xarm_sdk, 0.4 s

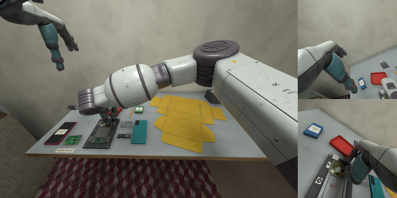R 738 147 829, 6 -2 -100, 96 -26 6, 3, tips 24 41 133, 27 75 135, 9 55 93. L 732 247 1190, 35 2 -94, -94 0 -35, 119, tips 22 14 152, 30 -130 154, 6 -130 154. Base. Camera 268 -12 1248, 84 -12 -52, -14 -99 0
right.set_servo_cartesian([738.3, 147.1, 828.6, 176.3, 0.0, 75.1])
right.set_gripper_position(20)
right.move_thumb(24.2, 41.5, 133.1)
right.move_index(26.7, 74.5, 135.5)
right.move_middle(8.8, 54.8, 93.1)
left.set_servo_cartesian([731.6, 247.2, 1189.9, -159.8, 1.3, -89.8])
left.set_gripper_position(850)
left.move_thumb(21.5, 13.6, 151.9)
left.move_index(29.9, -129.6, 153.6)
left.move_middle(5.8, -130.1, 154.5)
base.move(0.0, 0.0, 0.0)

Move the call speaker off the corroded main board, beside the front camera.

right.set_servo_cartesian([738.4, 147.7, 819.2, 176.3, -0.1, 75.1])
right.set_gripper_position(19)
right.move_thumb(24.3, 41.6, 133.1)
right.move_index(26.7, 74.5, 135.4)
right.move_middle(8.8, 54.8, 93.2)
left.set_servo_cartesian([731.4, 246.6, 1190.2, -159.8, 1.3, -89.8])
base.move(0.0, 0.1, 0.0)
